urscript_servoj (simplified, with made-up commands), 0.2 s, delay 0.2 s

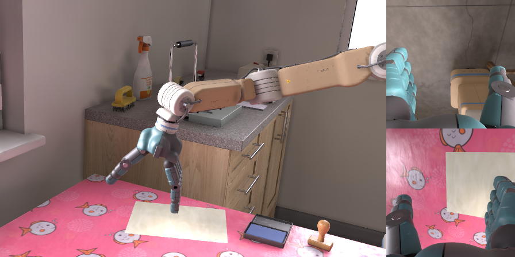R joints 14 69 59 -124 80 47, 426 -795 840, 8 -23 -97, -32 91 -24, 156, tips 0 -96 181, 43 93 184, 14 93 184, -14 93 184, -43 93 184. L joints 52 12 45 14 -94 95, 669 242 761, 0 0 -100, 0 -100 0, 156, tips 0 97 180, 43 -93 183, 14 -93 183, -14 -93 183, -43 -93 183. Torso joints 485. Camera 1458 -293 1363, -90 -33 -29, -37 93 9
right: servoj([0.2496, 1.2086, 1.0263, -2.1598, 1.3985, 0.8145])
right: rq_move(0)
right: set_thumb([0.000, -0.096, 0.181])
right: set_index([0.043, 0.093, 0.184])
right: set_middle([0.014, 0.093, 0.184])
right: set_ring([-0.014, 0.093, 0.184])
right: set_little([-0.043, 0.093, 0.184])
left: servoj([0.9093, 0.2153, 0.7865, 0.2473, -1.6447, 1.6663])
left: rq_move(0)
left: set_thumb([0.000, 0.097, 0.180])
left: set_index([0.043, -0.093, 0.183])
left: set_middle([0.014, -0.093, 0.183])
left: set_ring([-0.014, -0.093, 0.183])
left: set_little([-0.043, -0.093, 0.183])
set_torso([0.485])

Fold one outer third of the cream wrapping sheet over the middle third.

right: servoj([0.2550, 1.1999, 1.0127, -2.1683, 1.3918, 0.8076])
right: set_thumb([0.000, -0.093, 0.182])
right: set_index([0.043, 0.091, 0.184])
right: set_middle([0.014, 0.091, 0.184])
right: set_ring([-0.014, 0.091, 0.184])
right: set_little([-0.043, 0.091, 0.184])
left: servoj([0.9102, 0.2152, 0.7848, 0.2473, -1.6442, 1.6661])
